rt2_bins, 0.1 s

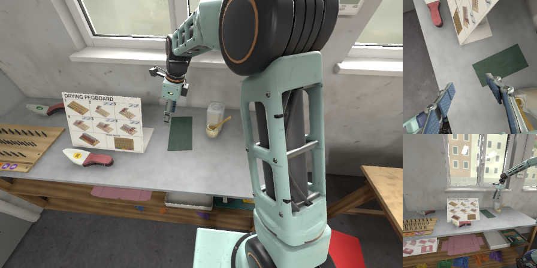R 496 327 294, 3 24 -97, 100 -4 2, 74. Base. Head 6 49. Camera -3 143 760, 66 7 -75, 10 -99 0

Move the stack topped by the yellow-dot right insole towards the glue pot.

0 119 137 110 119 129 129 119 128 128 128 128 128
